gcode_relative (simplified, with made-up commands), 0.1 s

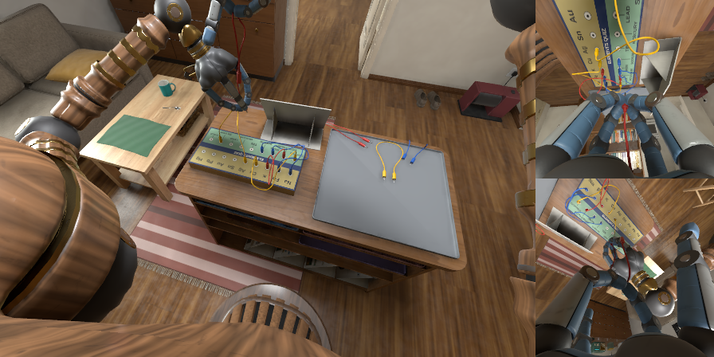R 623 275 514, 0 26 -96, 0 96 26, 0, tips 0 -9 165, 124 0 174, 0 6 166, -116 0 177. L 650 293 250, 7 -51 -86, 73 61 -30, 5, tips 0 12 178, 11 0 179, 1 -13 178, -15 0 178. Base. Camera 104 27 722, 53 17 -83, 31 -95 0

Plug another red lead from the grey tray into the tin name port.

T1 G91 G1 X1.6 Y-7.6 Z-18.7 A1.8 B0.1 C0.0 S0.0
T2 G91 G1 X-0.2 Y-2.8 Z-13.4 A1.5 B0.6 C0.0 S0.0
